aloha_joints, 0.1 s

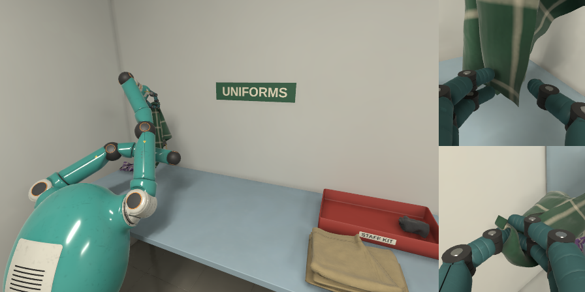R joints 170 28 -64 31 57 -109 -135, 608 -81 535, 73 -25 -64, -60 21 -77, 0, tips 0 -8 146, 12 4 148, -12 6 147. L joints 160 0 -108 55 -107 111 22, 578 -96 235, 72 65 -25, 67 -74 -1, 36, tips 0 26 146, 12 -27 147, -12 -27 147. Torso joints 303. Base. Camera -655 -737 735, 92 22 -32, 22 -98 -3
[2.787, -0.006, -1.886, 0.968, -1.875, 1.943, 0.386, 0.29, 0.000, 0.026, 0.146, 0.012, -0.027, 0.147, -0.012, -0.027, 0.147, 2.966, 0.489, -1.111, 0.549, 0.986, -1.897, -2.360, 0.00, 0.000, -0.008, 0.146, 0.012, 0.004, 0.148, -0.012, 0.006, 0.147, 0.303, 0.000, 0.000, 0.000]

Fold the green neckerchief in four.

[2.787, -0.007, -1.886, 0.968, -1.875, 1.943, 0.386, 0.21, 0.000, 0.020, 0.146, 0.012, -0.022, 0.147, -0.012, -0.021, 0.147, 2.966, 0.490, -1.111, 0.550, 0.986, -1.897, -2.359, 0.00, 0.000, 0.007, 0.139, 0.012, -0.009, 0.142, -0.012, -0.004, 0.143, 0.303, 0.000, 0.000, 0.000]
